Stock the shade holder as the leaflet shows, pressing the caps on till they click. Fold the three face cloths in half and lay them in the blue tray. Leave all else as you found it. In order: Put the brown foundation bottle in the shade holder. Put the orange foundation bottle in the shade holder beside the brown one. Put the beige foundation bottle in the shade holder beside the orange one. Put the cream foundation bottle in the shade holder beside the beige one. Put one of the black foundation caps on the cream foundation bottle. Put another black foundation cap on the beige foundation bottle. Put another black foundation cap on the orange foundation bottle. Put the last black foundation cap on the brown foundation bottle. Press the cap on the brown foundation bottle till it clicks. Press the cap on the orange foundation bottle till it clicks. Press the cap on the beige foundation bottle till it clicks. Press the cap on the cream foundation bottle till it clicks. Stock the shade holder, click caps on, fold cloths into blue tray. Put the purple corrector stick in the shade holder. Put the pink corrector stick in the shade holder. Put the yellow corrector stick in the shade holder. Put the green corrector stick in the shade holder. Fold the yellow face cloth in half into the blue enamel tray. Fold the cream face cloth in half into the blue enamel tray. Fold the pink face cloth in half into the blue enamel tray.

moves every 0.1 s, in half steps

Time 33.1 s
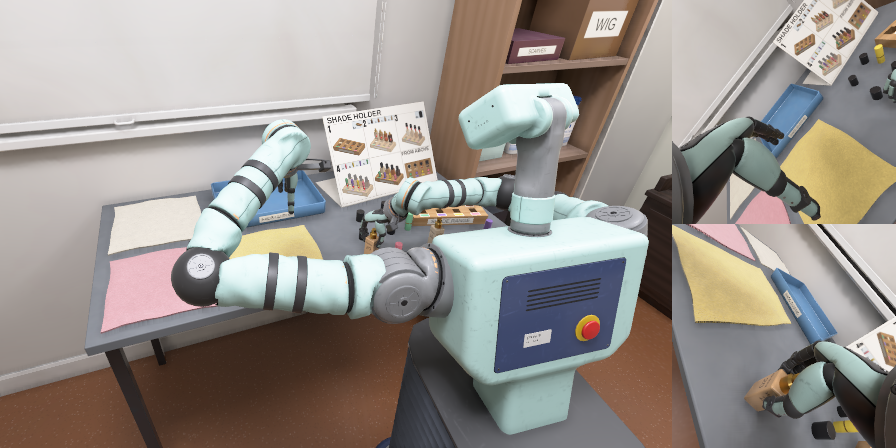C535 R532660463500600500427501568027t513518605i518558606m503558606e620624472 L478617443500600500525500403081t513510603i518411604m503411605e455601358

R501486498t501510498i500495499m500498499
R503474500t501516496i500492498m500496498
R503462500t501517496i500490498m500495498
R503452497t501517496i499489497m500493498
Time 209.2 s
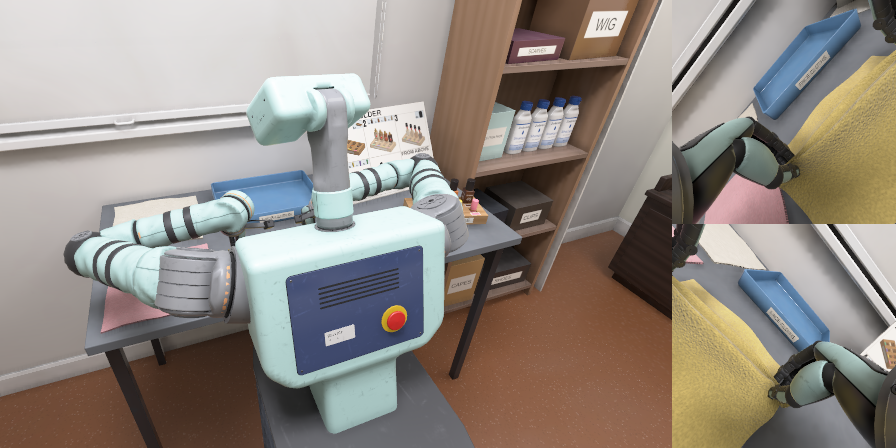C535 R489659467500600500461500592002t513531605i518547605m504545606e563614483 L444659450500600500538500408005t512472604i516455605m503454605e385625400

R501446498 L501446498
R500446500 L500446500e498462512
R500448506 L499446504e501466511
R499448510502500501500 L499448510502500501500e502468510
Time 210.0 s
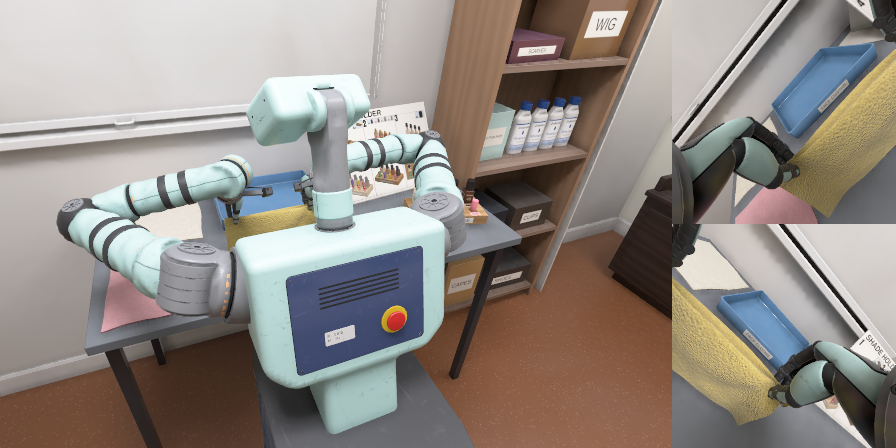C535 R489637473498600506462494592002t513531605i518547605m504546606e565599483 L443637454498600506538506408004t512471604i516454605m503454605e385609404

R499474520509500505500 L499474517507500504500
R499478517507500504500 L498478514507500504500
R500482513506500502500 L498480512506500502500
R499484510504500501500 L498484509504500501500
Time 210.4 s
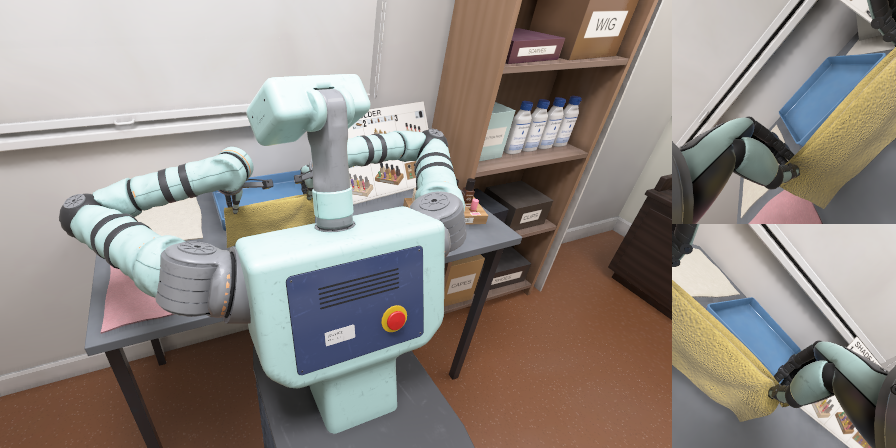C535 R488633477495599511462488592002t513531605i518548605m504546606e566598482 L442633458495599511538512408004t512471604i516454605m503454605e386608405

R499488507 L500488506504500501500
R499492502502500501500
R501496498 L501496498
Lm501508496
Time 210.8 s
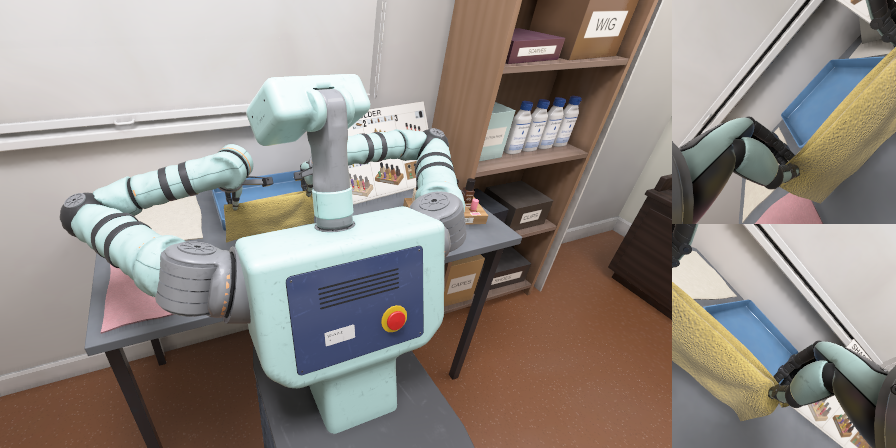C535 R488631478494599512462486592002t513531605i518548605m504546606e567598482 L442632459495599512538513408004t512471604i516454605m503454606e386608405

hold
hold
hold
hold
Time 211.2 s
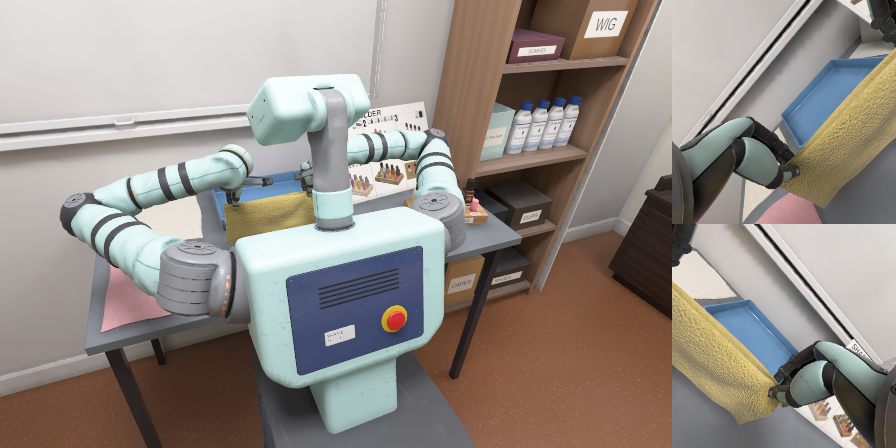C535 R488631478494599512462486592002t513531605i518548605m504546606e567598482 L442631459495599512538513408004t512471604i516454605m504454606e386608405

hold
hold
hold
hold
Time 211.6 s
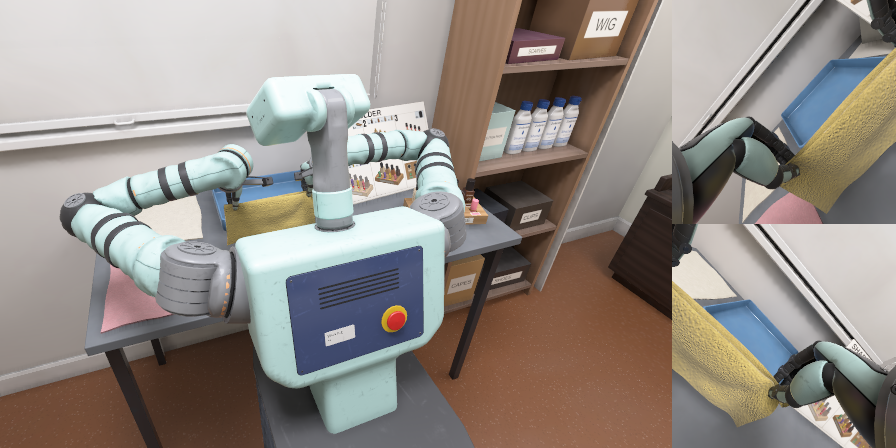C535 R488631478494599512462486592002t513531605i518548605m504546606e567598482 L442631459495599512538513408004t512471604i516454605m504454606e386608405

hold
hold
hold
hold
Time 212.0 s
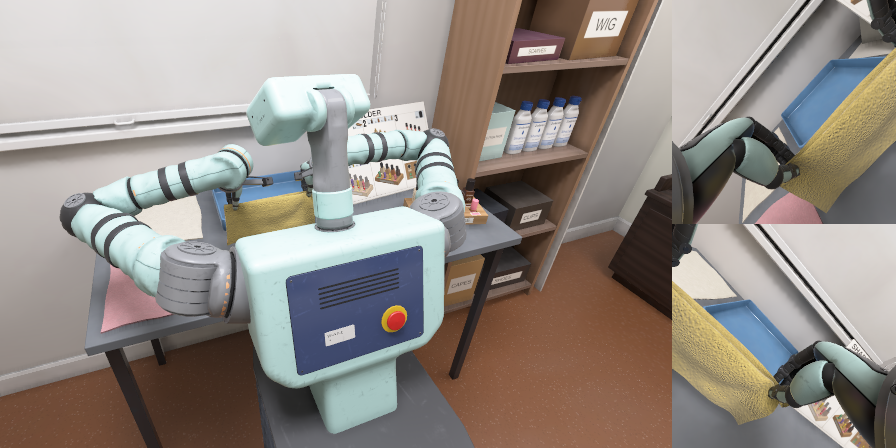C535 R488631478494599512462486592002t513531605i518548605m504546606e567598482 L442631459495599512538513408004t512471604i516454605m504454606e386608405

hold
hold
hold
hold
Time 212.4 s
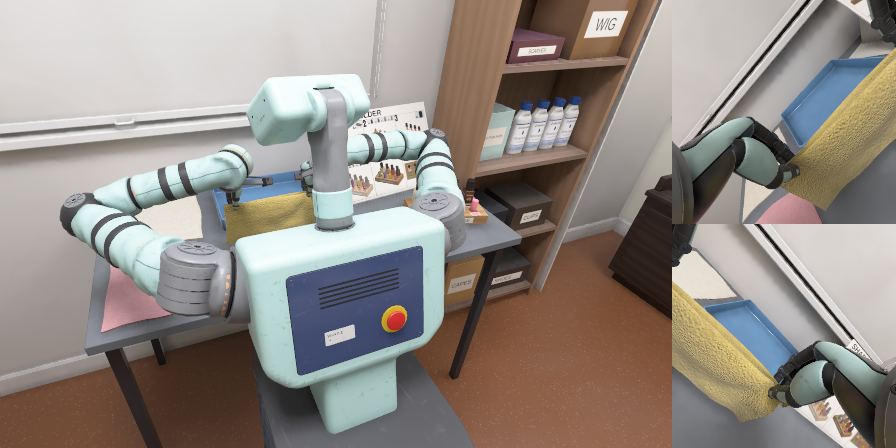C535 R488631478494599512462486592002t513531605i518548605m504546606e567598482 L442632459495599512538513408004t512471604i516454605m504454606e386608405

hold
hold
hold
hold
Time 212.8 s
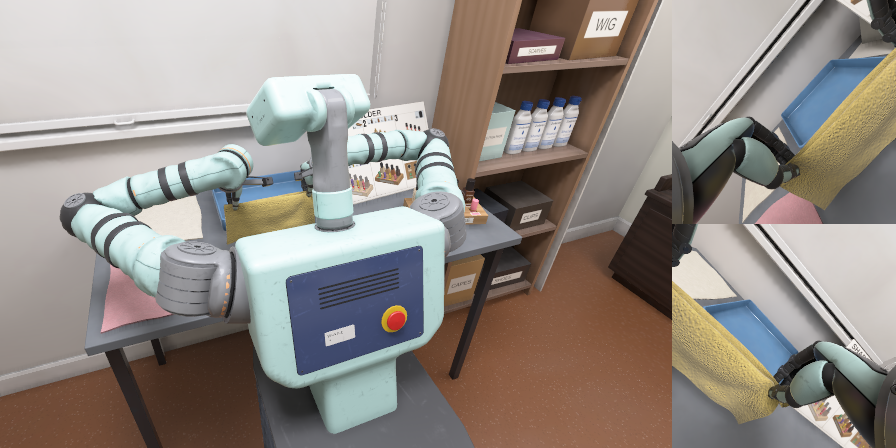C535 R488631478494599512462486592002t513531605i518548605m504546606e567598482 L442632459495599512538513408004t512471604i516454605m504454606e386608405

hold
hold
hold
hold
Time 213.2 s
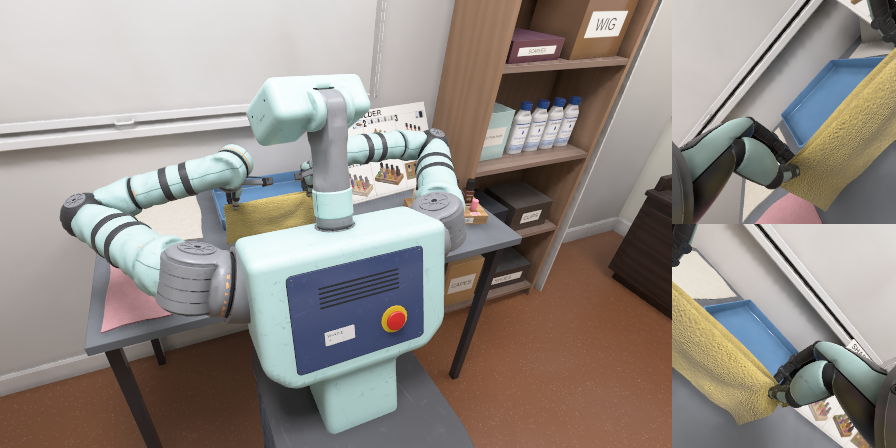C535 R488631478494599512462486592002t513531605i518548605m504546606e567598482 L442632459495599512538513408004t512471604i516454605m504454606e386608405

hold
hold
hold
R499496507503500500500 L501496508502500501500
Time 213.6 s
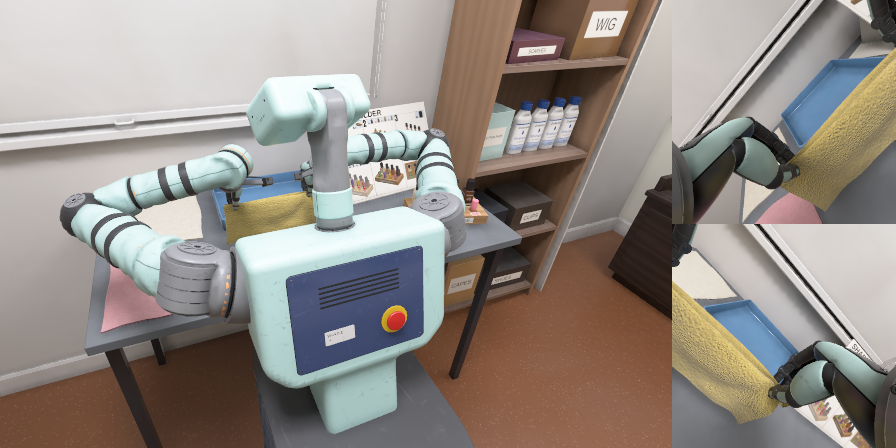C535 R488631479494599513462486592002t513531605i518548605m504546606e567598482 L442631460495599513538514408004t512471604i516454605m504454606e386608405

R499496520504500501500 L499496520504500501500
R498496530506500502500 L497496529506500502500
R496496536506500502500 L496494536506500502500
R496494541507500504500e507534501 L495494543507500504500e514534517
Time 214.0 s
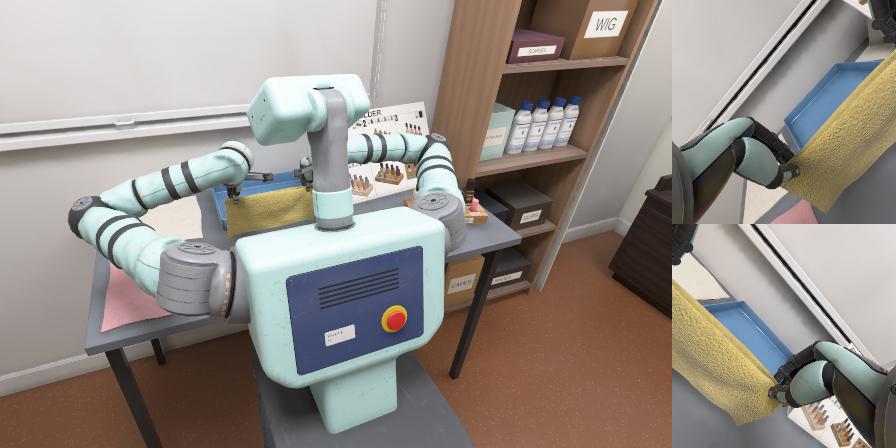C535 R487631486493598516463482591002t513531605i518548605m504546606e568601482 L441631468493598516537517409004t512471604i516454605m504454606e387611408

R496494549507500504500 L496494549509500505500e520538520
R494494557510500503500 L495494556510500503500e520536520
R493492562512500505500 L493494562512500505500e523534519
R493494564512500505500 L493494564512500505500
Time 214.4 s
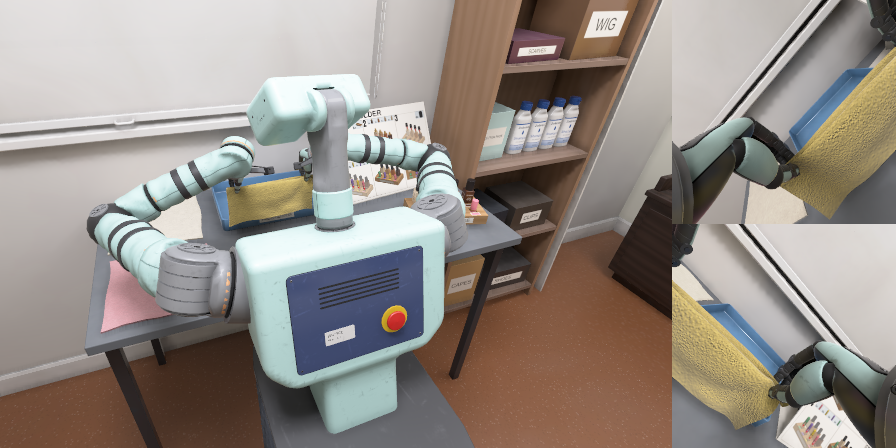C535 R485630500491597523463475590002t513532605i518548605m504546606e570608482 L439630481490597522537524410004t512471604i516454605m504454606e392618412

R493494564512500505500 L493492564513500503500
R493494564512500505500 L491494566512500505500
R491494566512500505500 L491494566512500505500
R490496565512500505500 L490494565515500504500
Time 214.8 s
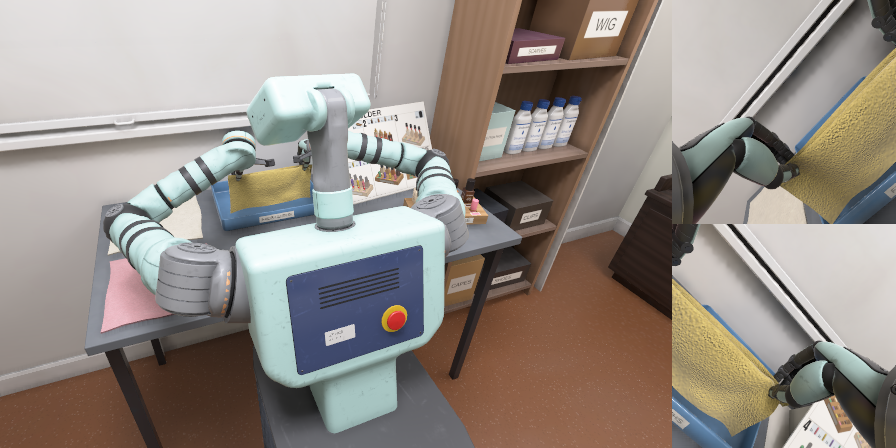C535 R482630515488595530464468588002t513532605i518548605m504546606e570612482 L437630497487595529537532413004t512471604i516454605m504454606e397621417

R487498565513500506500 L487496565515500504500
R486498564513500506500 L486498564513500506500
R484500562513500506500 L483500564515500504500
R480504561516500506500 L480502561516502506500
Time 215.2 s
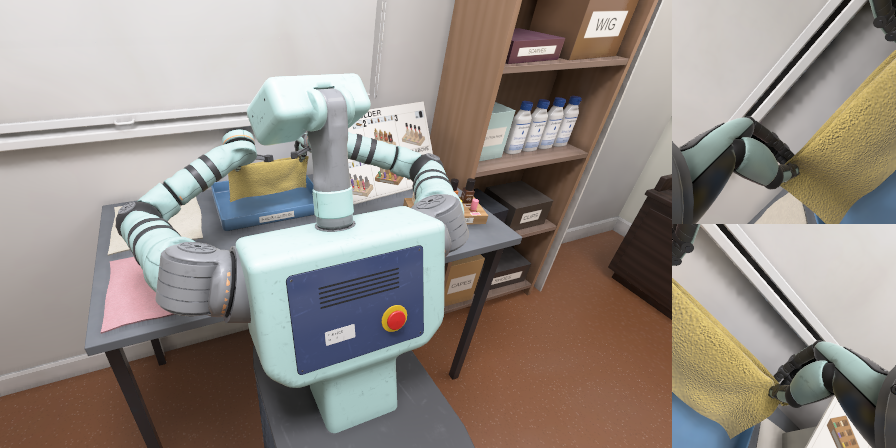C535 R479630528485592537465460585002t513532605i518548605m504546606e567615482 L434630510484592536536540415004t512470604i516454605m504454606e401621420

R477506562516500506500 L478504560516502506500
R475506560515500507500 L475506560516500506500e517496514
R475506560515500507500 L475508560516500506500e518494515
R478506557515500507500 L476506556516500506500
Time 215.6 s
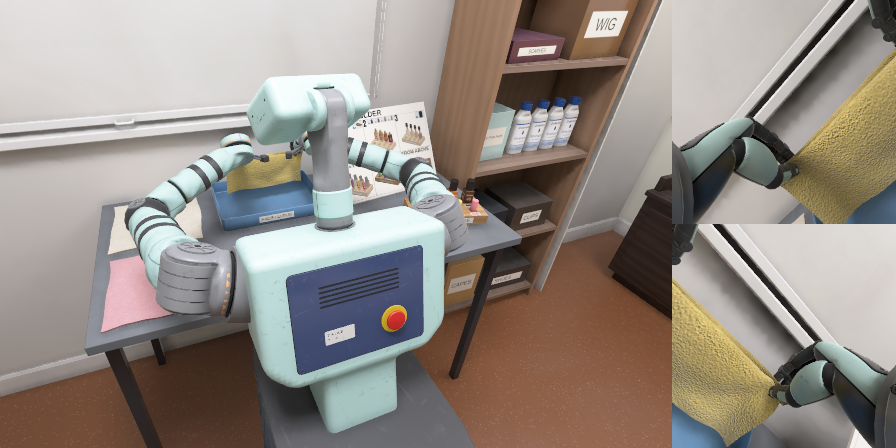C535 R473632545481586547467449580002t513532605i518549605m504546606e561618483 L427632526480586547533551421004t512470603i516453605m504454606e405621423

R479508550513500506500 L477508552515500504500
R481512541512498505500e469506500 L482512543512502505500
R486518532510498503500e474506499 L486518532510502503500
R493522518506500502500 L493522518
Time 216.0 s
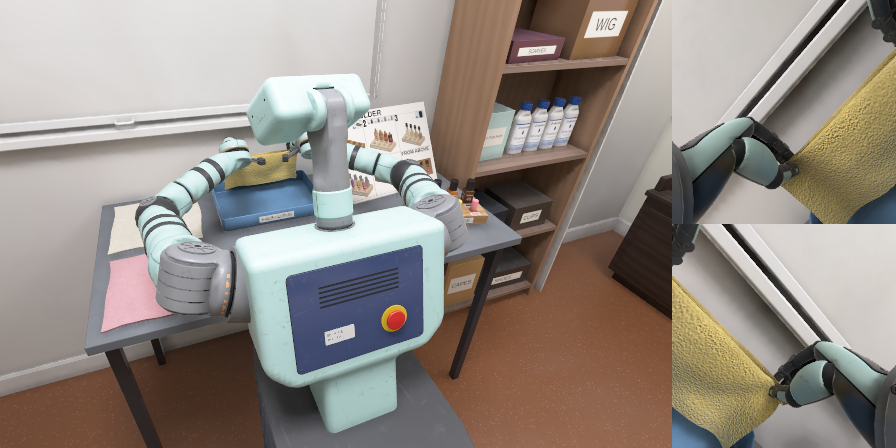C535 R469636553479582552468443576002t513533604i518549605m504547606e555620482 L424636535478582552531557424004t512470603i516453605m504453606e409621426

R496524505 L496524505
R498520499 L498520499
R500514497 L500514497
R501506496 L501506496
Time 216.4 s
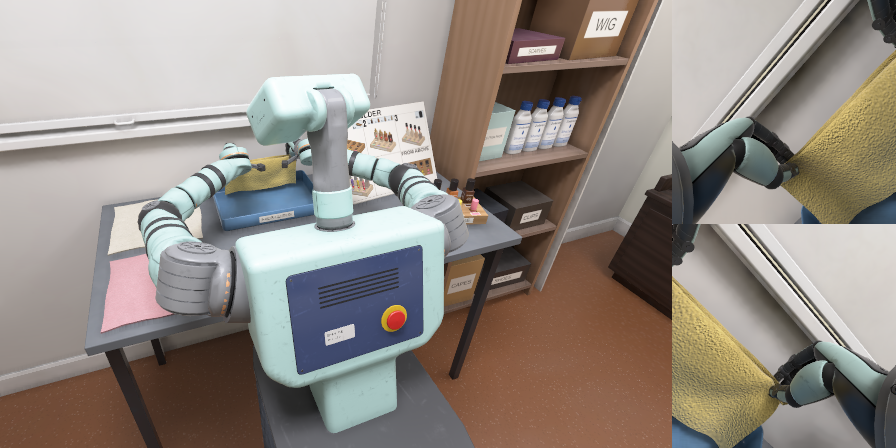C535 R469641554478582553469443576002t513533604i518549605m504547606e554623482 L423641536478582553531557424004t512470603i516453605m504453606e410624426

hold
hold
hold
hold
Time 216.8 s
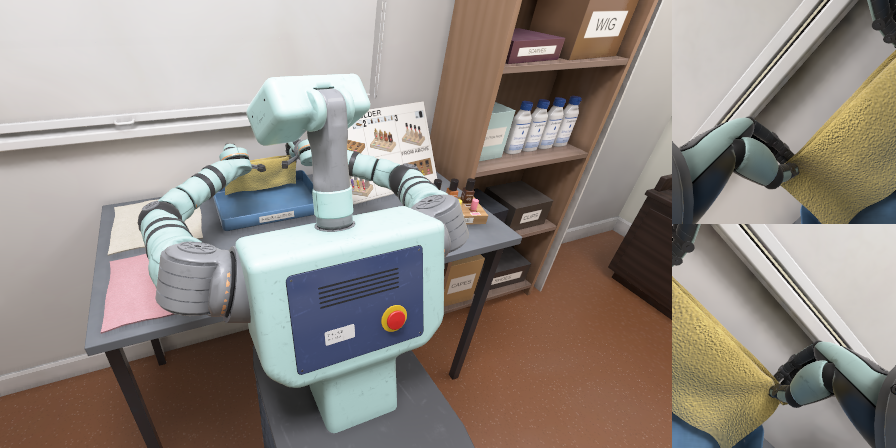C535 R469641554478582553469443576002t513533604i518549605m504547606e554623482 L423641536478582553531558424004t512470603i516453605m504453606e410624426

hold
R500494497 L498496496
hold
hold
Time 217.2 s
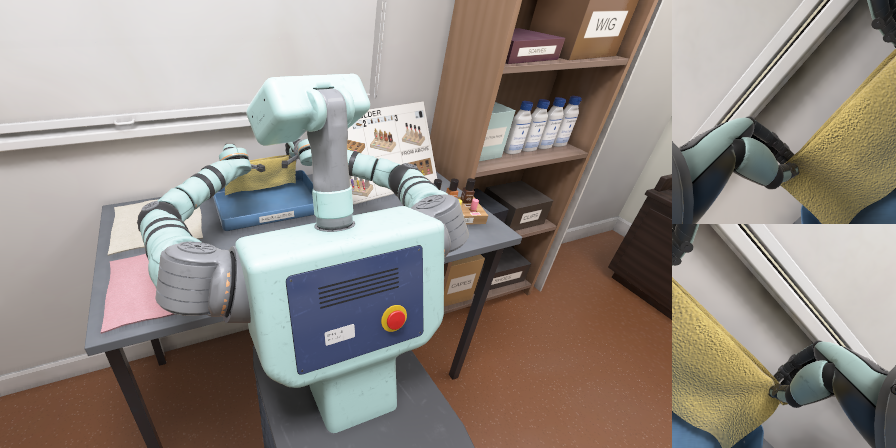C535 R469641554478582553469443576002t513533604i518549605m504547606e554623482 L423641536478582553531558424004t512470603i516453605m504453606e409624426

hold
hold
hold
hold
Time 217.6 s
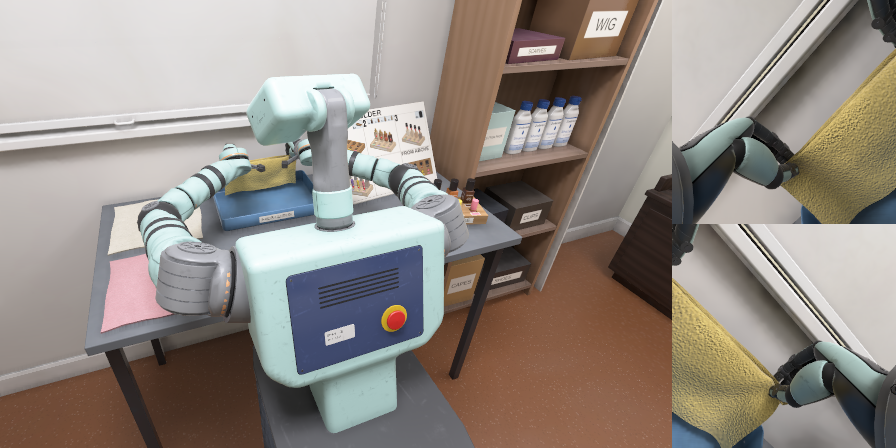C535 R469641554478582553469443576002t513533604i518549605m504547606e554623482 L423641536478582553531558424004t512470603i516453605m504453606e409624426

hold
hold
hold
hold
hold
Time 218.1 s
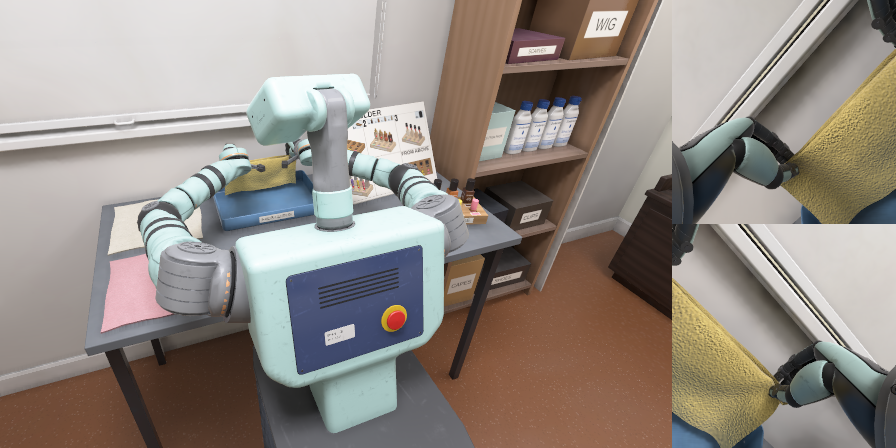C535 R469641554478582553469443576002t513533604i518549605m504547606e554623482 L423641536478582553531558424004t512470603i516453605m504453606e410624426

hold
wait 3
R501504498 L501502498
R500510500 L503508500
R501514498 L503514497
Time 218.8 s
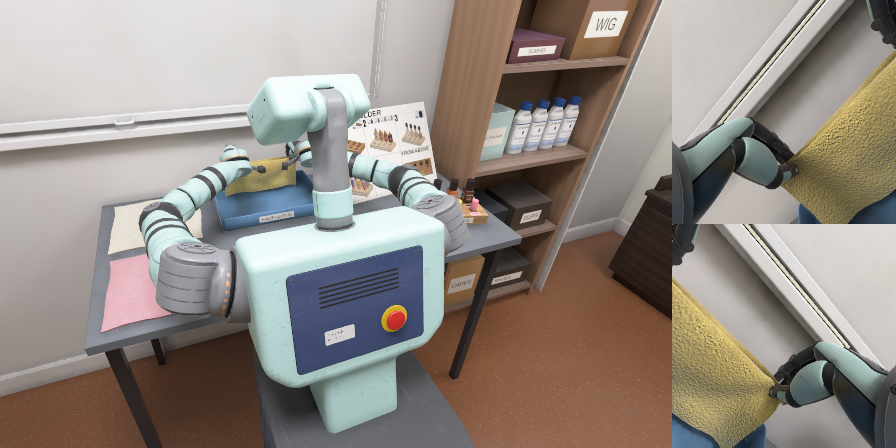C535 R469643555478582553469443576002t513533604i518549605m504547606e554623482 L423643536478582553531558424004t512470603i516453605m504453606e410625426

R502518494 L502518494497500500500
R503520487497500500500 L505518488
R507520480496500499500 L508520481496498499500
R509520476494500498500 L509522476494498498500e497508495
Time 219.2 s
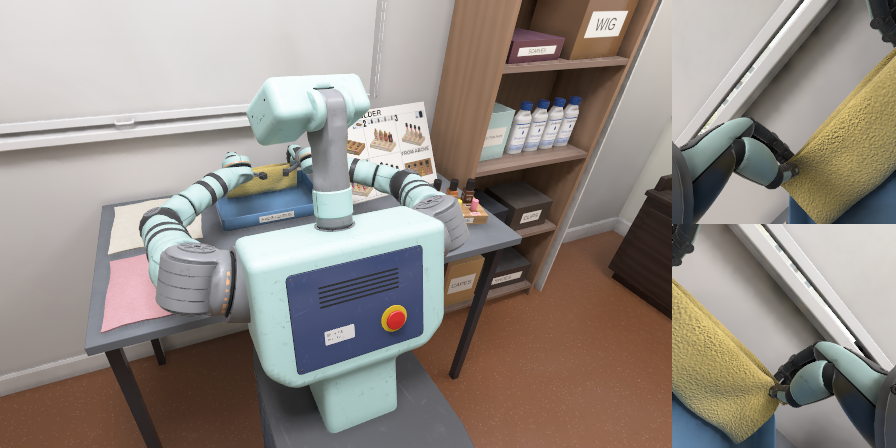C535 R470648553479583552468444577002t513533604i518549605m504547606e555626481 L424648534478583551532556423004t512470603i516453605m504453606e410628425

R511522475494500498500 L511522475495500496500
R511522475494500498500 L510522472494500498500
R509524474494500498500e510506498 L510522472494500498500
R510524472494500498500 L509522474494500498500
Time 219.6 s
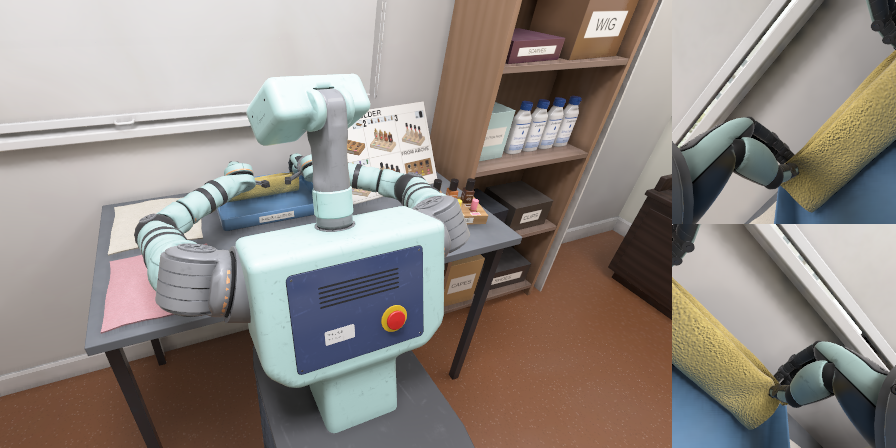C535 R472655547480586547467449579002t513533605i518549605m504547606e558629480 L427654528480586547533551421004t512470603i516453605m504453606e408630423

R510522472493500496500 L510524472493500496500
R512522473493500496500 L510522472493500496500
R510520472491500498500 L510520472493500496500
R510520472491500498500 L510520472493500496500
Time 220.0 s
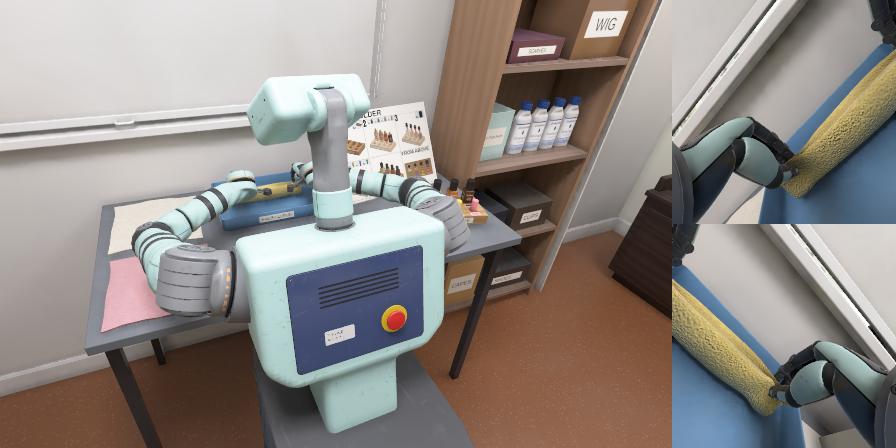C535 R474660541482589542466454582002t513532605i518549605m504546606e562631480 L429660522482589542534546418004t512470603i516453605m504454606e406634420

R510520472493500496500 L510522472491500498500
R510518472491500495500 L510520472490500497500
R510518472491500495500 L510516472491500495500
R509514474493500496500 L510514472493500496500e494504495
